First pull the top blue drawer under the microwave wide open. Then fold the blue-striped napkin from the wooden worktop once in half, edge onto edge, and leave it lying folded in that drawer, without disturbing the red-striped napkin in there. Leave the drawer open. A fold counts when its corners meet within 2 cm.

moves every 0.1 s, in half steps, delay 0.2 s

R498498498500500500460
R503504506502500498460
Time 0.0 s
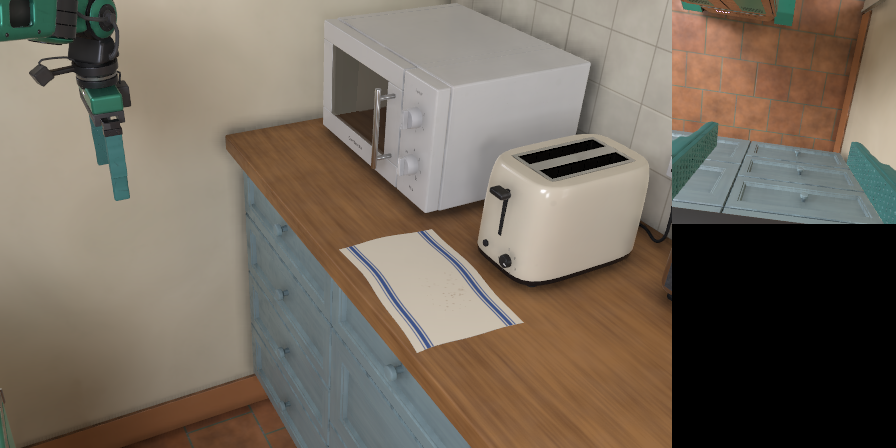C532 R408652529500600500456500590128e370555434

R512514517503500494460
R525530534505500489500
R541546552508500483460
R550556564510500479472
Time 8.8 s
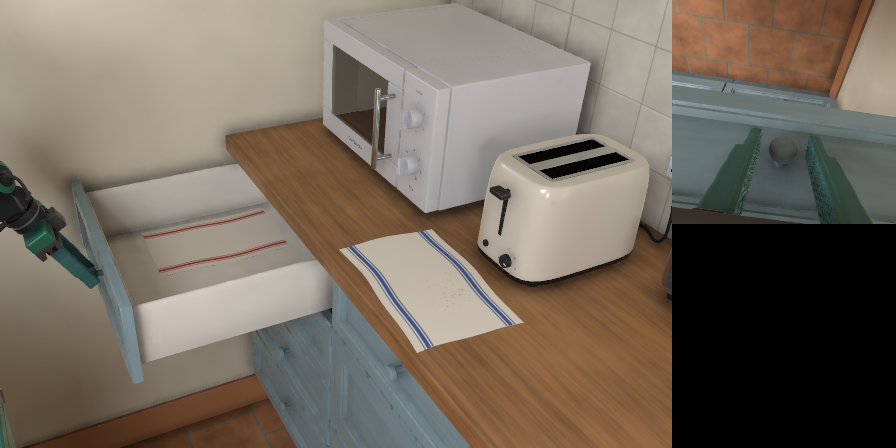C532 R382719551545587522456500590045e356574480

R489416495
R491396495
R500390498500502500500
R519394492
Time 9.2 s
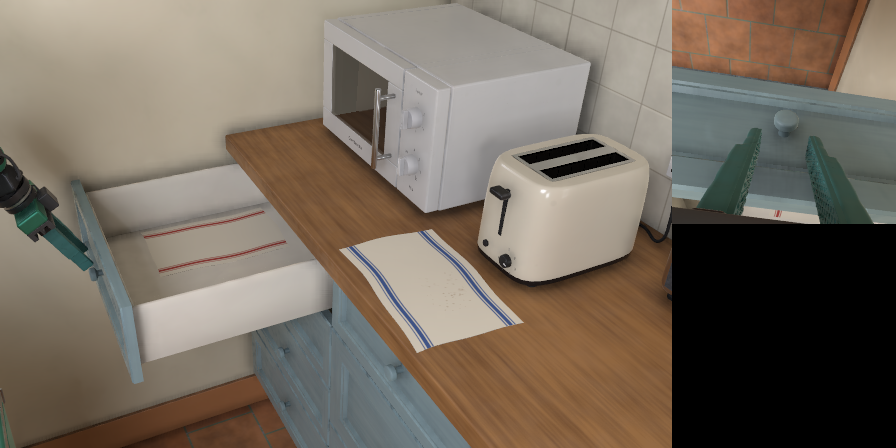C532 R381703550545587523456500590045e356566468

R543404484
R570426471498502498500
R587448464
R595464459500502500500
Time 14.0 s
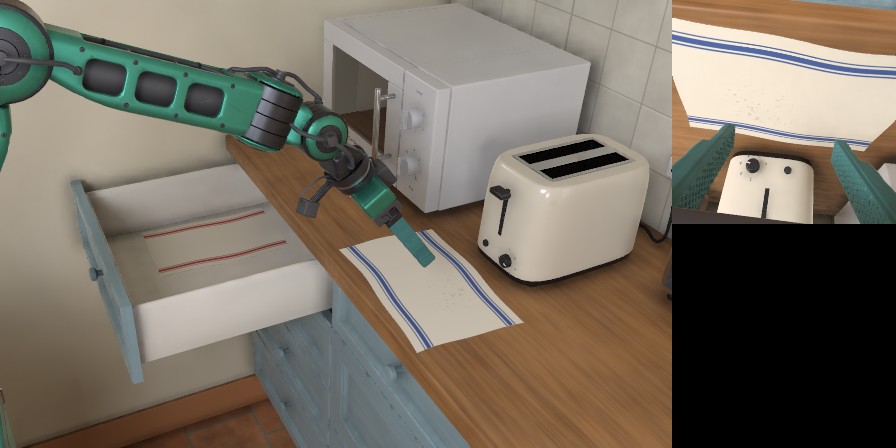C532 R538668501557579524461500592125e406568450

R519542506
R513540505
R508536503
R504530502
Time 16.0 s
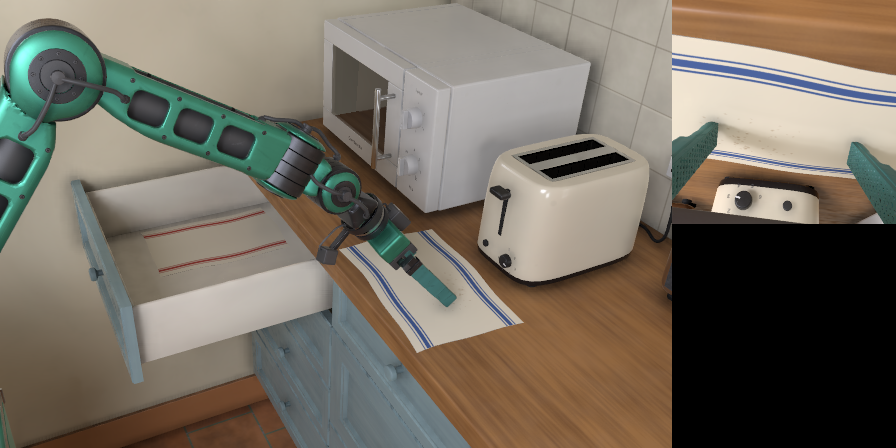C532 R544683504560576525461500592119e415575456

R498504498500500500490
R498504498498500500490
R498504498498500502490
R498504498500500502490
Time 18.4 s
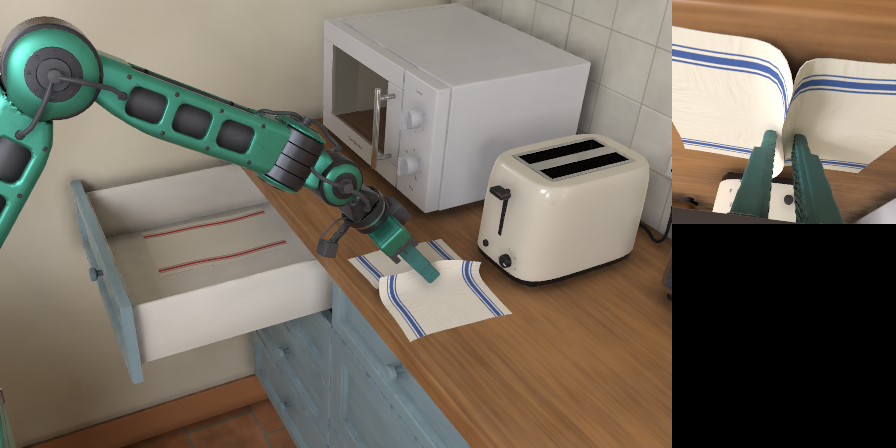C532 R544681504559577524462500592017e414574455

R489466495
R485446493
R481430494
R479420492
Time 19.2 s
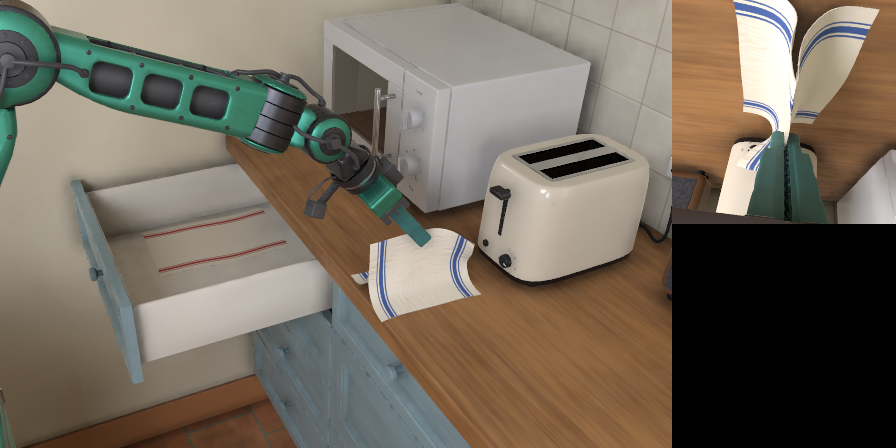C532 R538659502559577525462500592002e403566447

R490464497
R494484497
hold
R498498498
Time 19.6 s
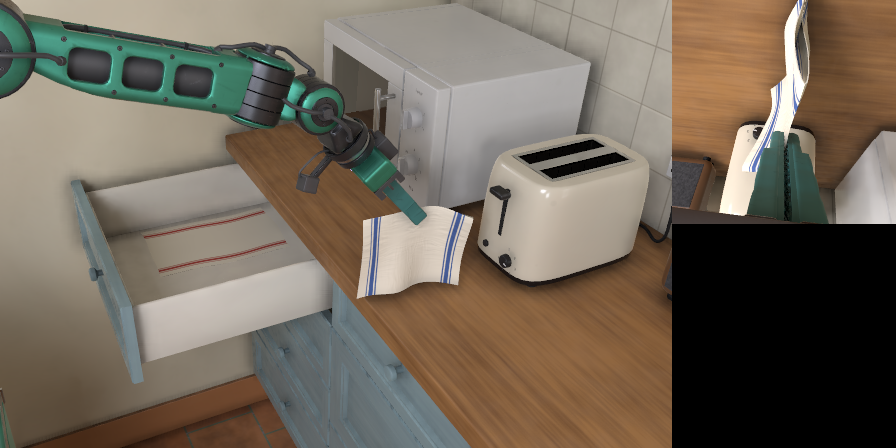C532 R536651501559577525462500592002e400564445

hold
hold
hold
hold
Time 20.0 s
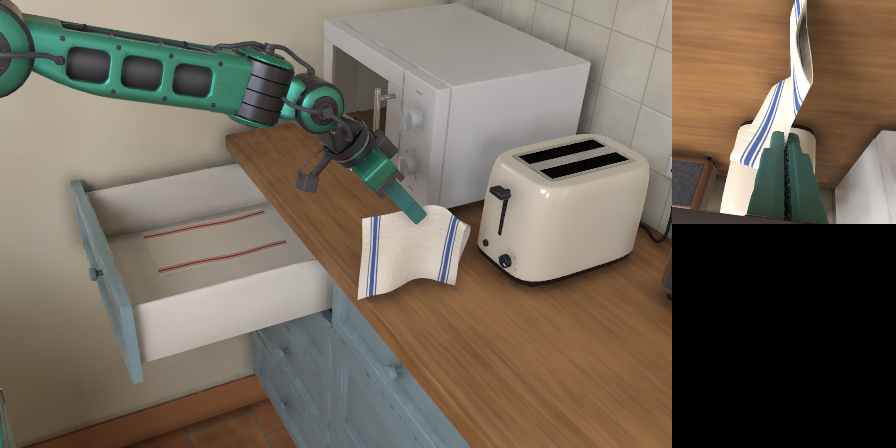C532 R536651501559577524462500592002e400564445

hold
hold
hold
hold
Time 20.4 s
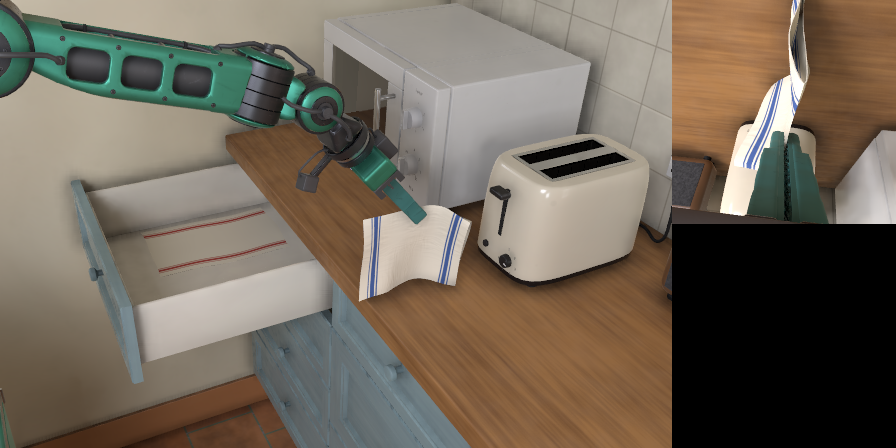C532 R536651501559577524462500592002e400564445

R484496505
R469496513500498500500
R450496521
R436498526500498500500
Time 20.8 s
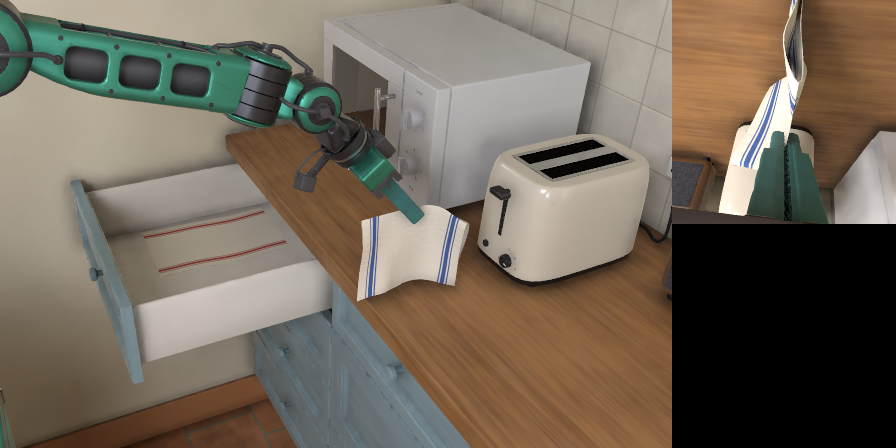C532 R533651502559577525461500592002e398563444

R421496534498498500500
R411498538498498502500
R407498541498496502500
R409498539
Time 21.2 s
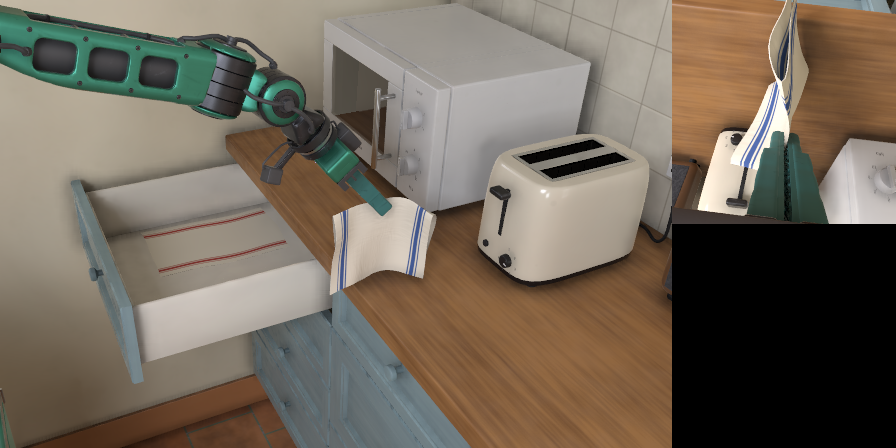C532 R518651509559577526460500592002e389560441

R405498541500498502500
R409498539500498502500
R407498539498496502500
R411500538
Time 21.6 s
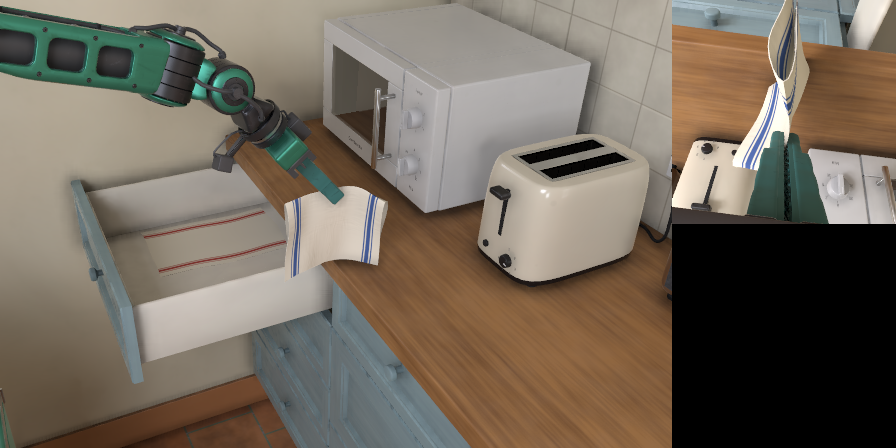C532 R498651517557577527458500591002e380557437

R410502543498498502500
R412510544500496502500
R416518548
R421528554500498502500
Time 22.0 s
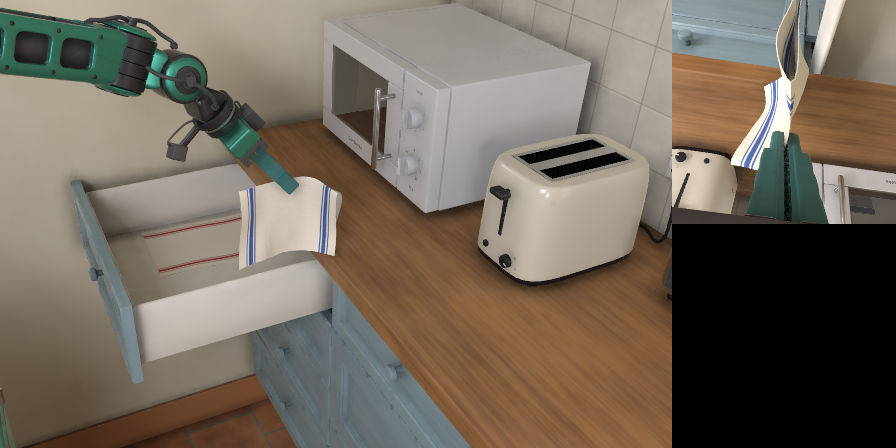C532 R480652526556578527456500590002e374556435

R431538555
R441548552
R450564545
R461578532
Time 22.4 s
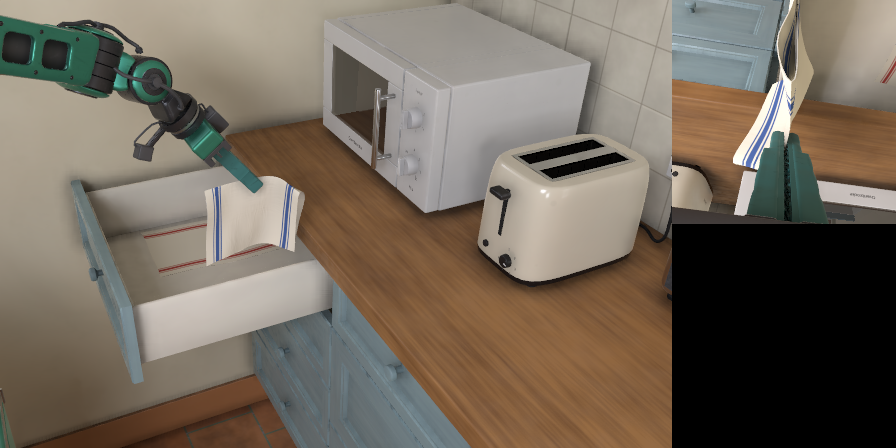C532 R465660537555579528455500589002e373557441

R477586514e523526574
R490590501
R499580494
R501568494
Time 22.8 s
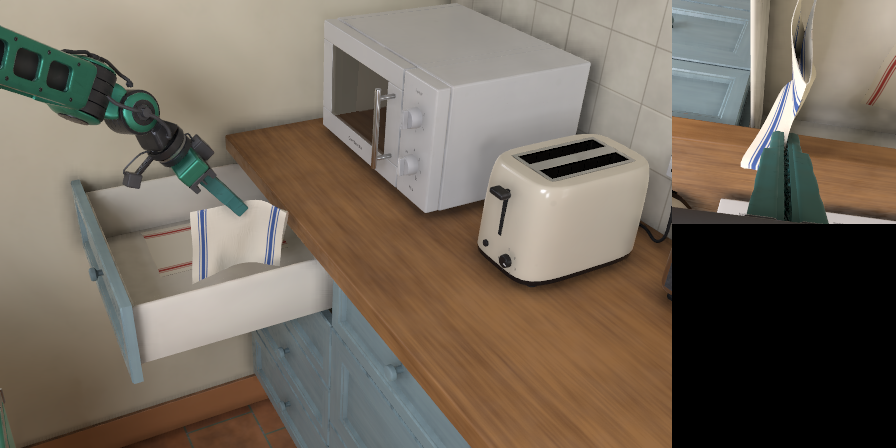C532 R460678542555579528455500589002e375560452

R499548494500500500500
R498528496
R498512496
hold
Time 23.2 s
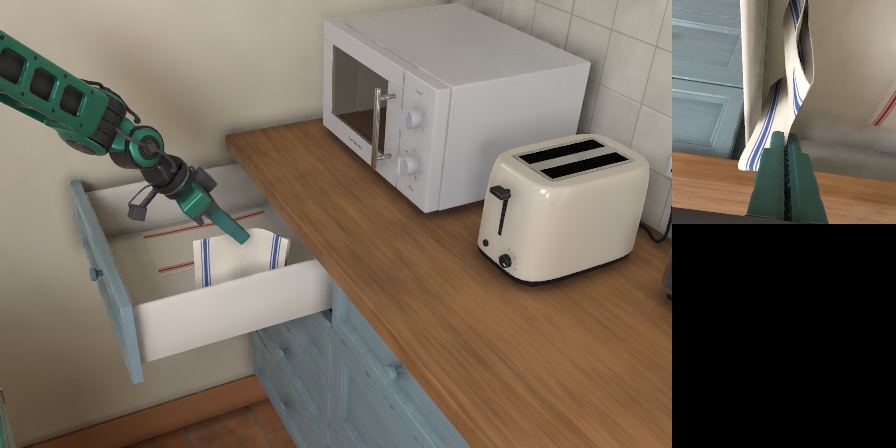C532 R461690541555579528455500589002e378563458

hold
hold
hold
hold
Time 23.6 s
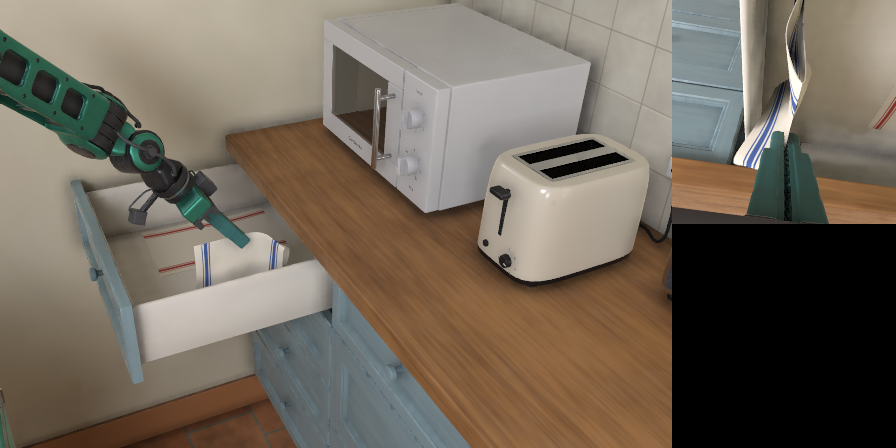C532 R461690540555579528455500589002e378563458

hold
R500496500
hold
hold
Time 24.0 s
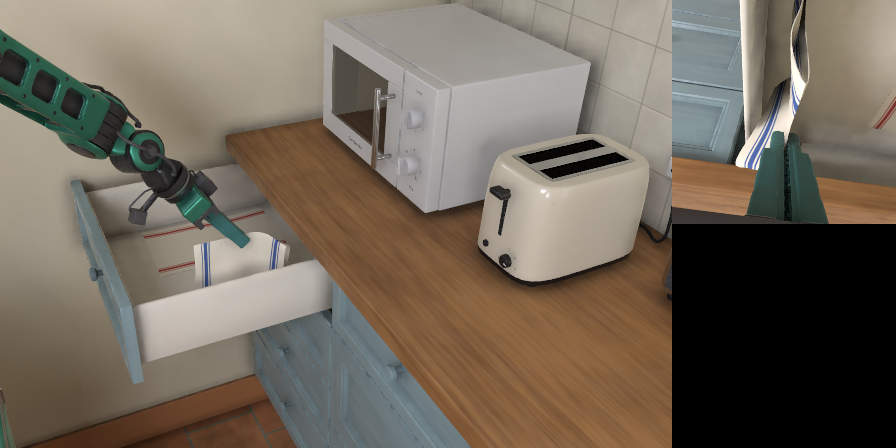C532 R461690541555579528455500589002e378563458

hold
hold
hold
hold
hold
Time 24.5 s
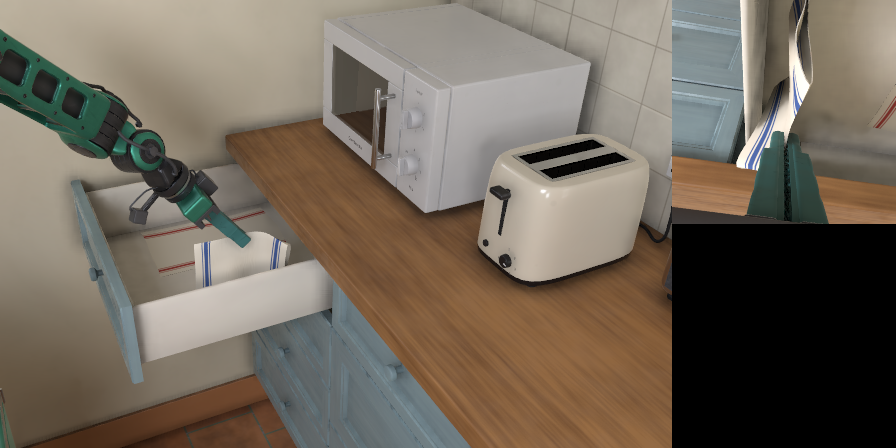C532 R461690541555579528455500589002e378563458

R496516498
R496534498
R492546505
R489544515498502498500
R483538528496502498500
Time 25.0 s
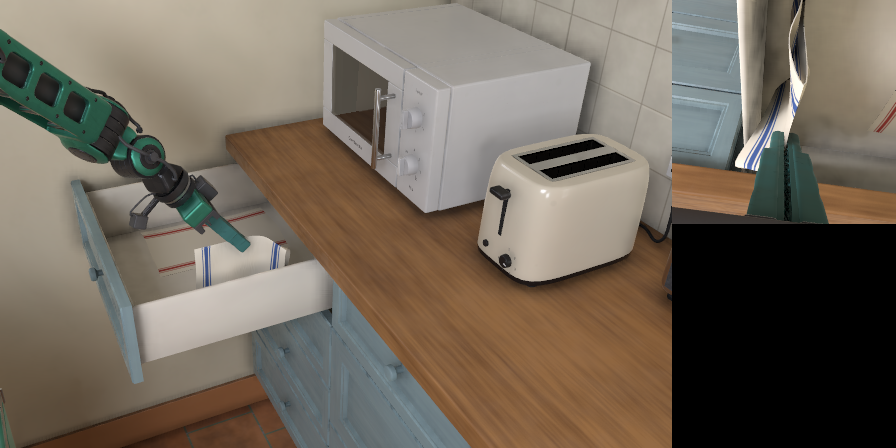C532 R461695541555579528455500589002e380565462

R477528538496500496500
R474522545494498497500
R474524545494500497500
R474522545494500497500
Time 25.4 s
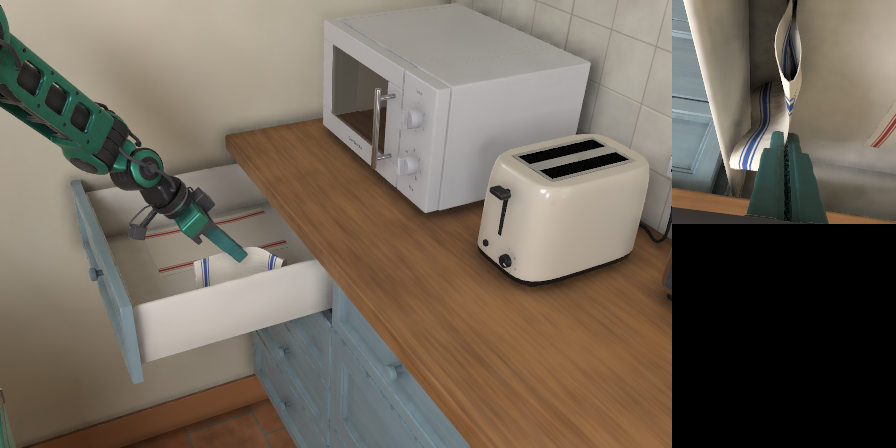C532 R457703547557579525456503590002e380570472

R476522544496500496500
R478522544494500497500
R482526544489500495500
R484528542487500493500
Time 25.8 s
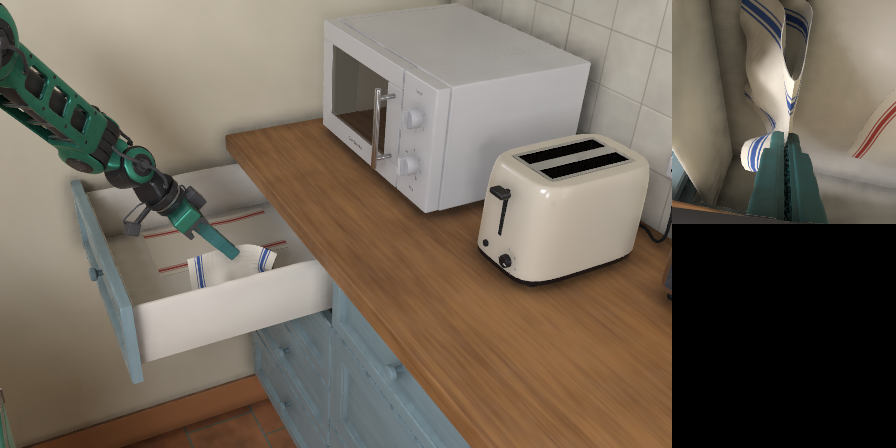C532 R453708557558578521456508589002e378577483

R486530540487500491500
R487532537485500491500
R491534535483500492500
R499536528475500488500
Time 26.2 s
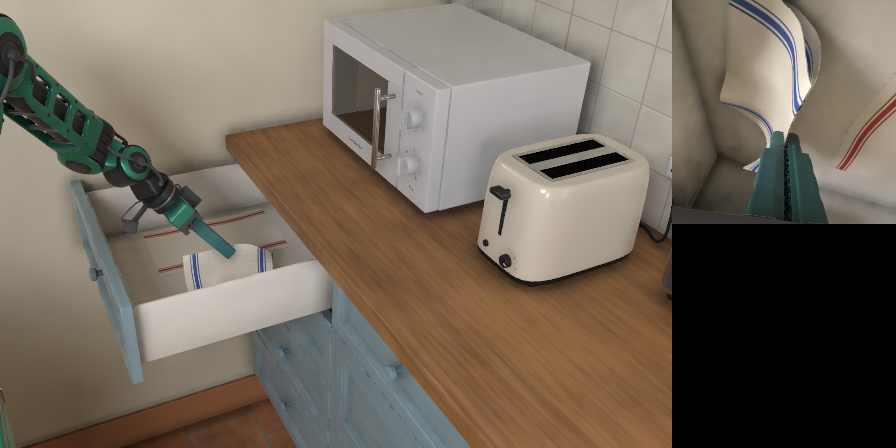C532 R450715566562577514457519588002e374586495

R502536518470500485500
R501532512474500484500
R501522508481500488500
R500510502
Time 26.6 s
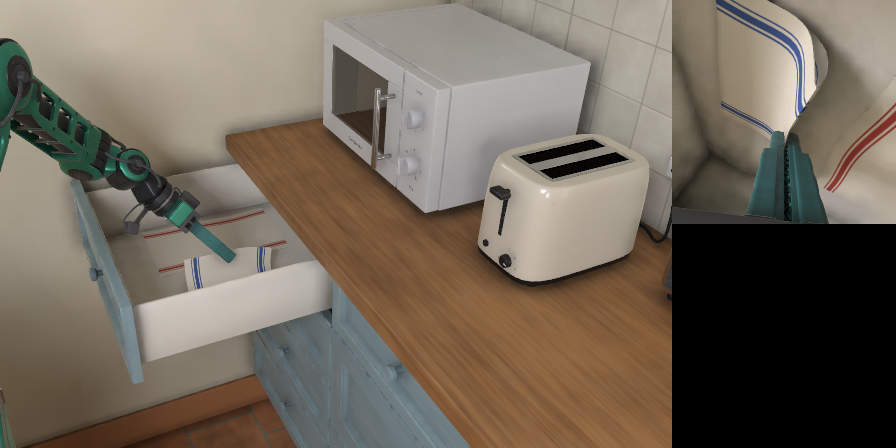C532 R450723571568573500459538583002e368602509

R498502500496500498500
hold
hold
hold
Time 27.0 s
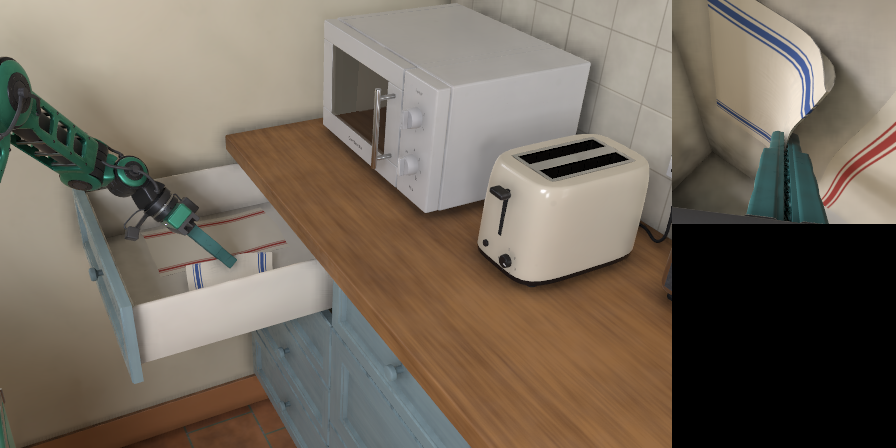C532 R450725572571570495461545580002e366606512

R500498498500500500540
R500498498500500500540
R498498498500500500540
R498498500500500500540
R498498500500500500528
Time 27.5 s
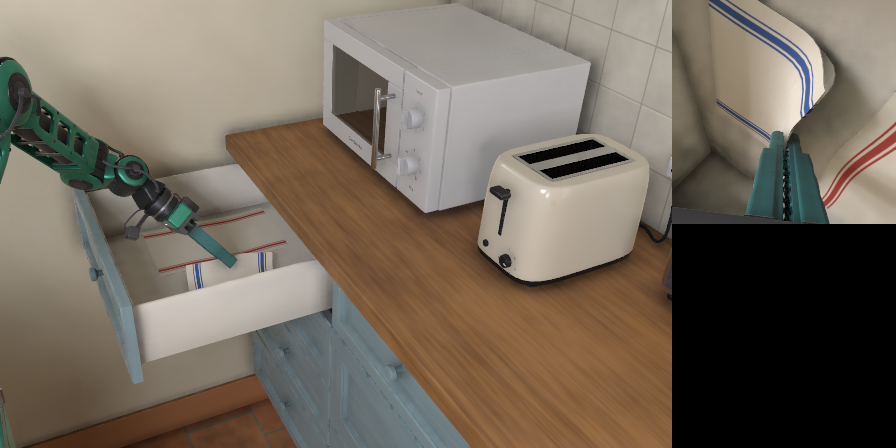C532 R450725572571570495461545580031e366606512

hold
R500496498502500500500
R508496501508500503500
R521496506517500508500
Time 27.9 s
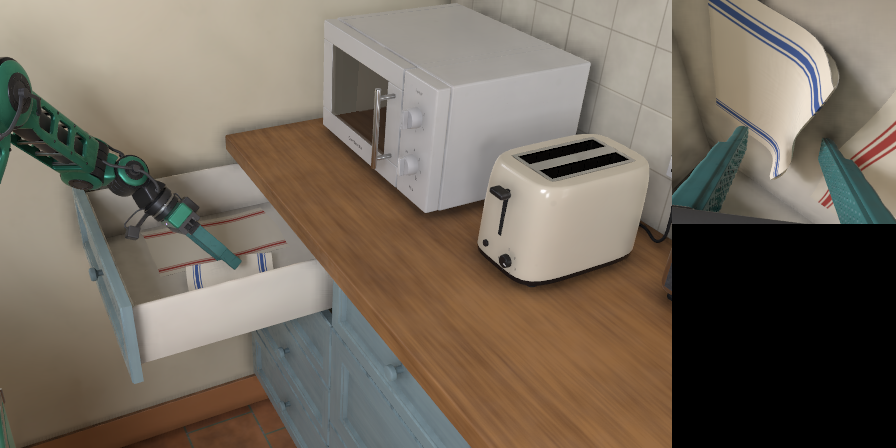C532 R450725572571570495461545580070e367606511

R533496509523500512500
R537496513527498514500
R543496514528500519500
R548496516528500523500
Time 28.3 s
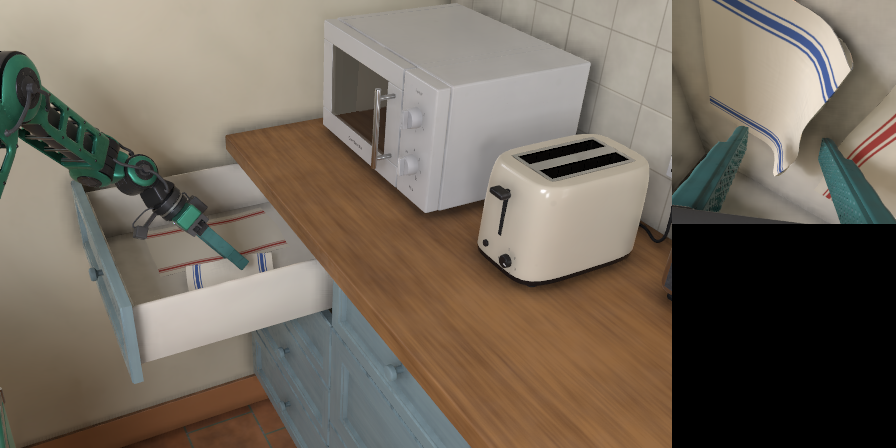C532 R455725574567575504458532585070e376599506

R540498522526500522500
R532500525522500520500
R515504533515500515500
R501504536509500507500
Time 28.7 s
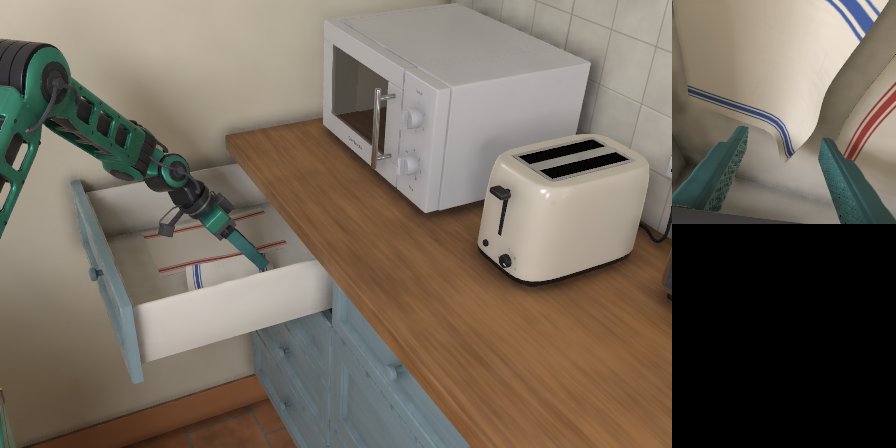C532 R465725578555581519456509589070e390595499

R486510540506500503500
R485510536504500502500
R485510534504500502500
R487510529504500502500
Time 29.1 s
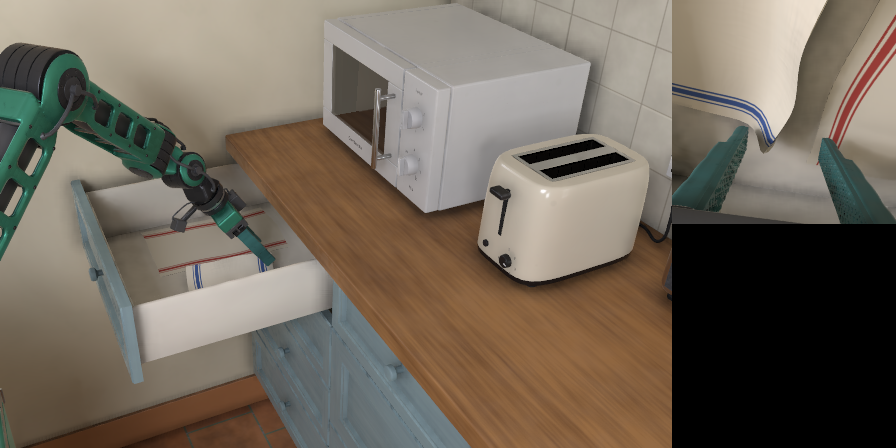C532 R465727586550583524456500590070e392598501

R486510525504500502500
R488506523504500502500
R491504513
hold
